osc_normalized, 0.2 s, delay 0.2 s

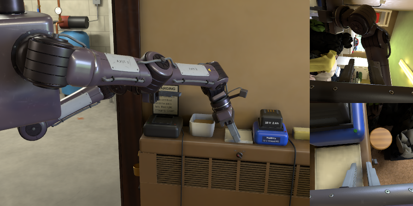R 739 -150 22, 31 -31 -90, -71 -70 0, 20. L 543 -58 214, 56 -83 0, 0 0 100, 30. Camera -173 -1022 556, 52 80 -31, 84 -55 -1

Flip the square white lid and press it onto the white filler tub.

[0.000, 0.000, 0.000, -0.001, 0.005, -0.001, 0.63, 0.000, 0.000, 0.000, 0.000, 0.000, 0.000, 0.46]
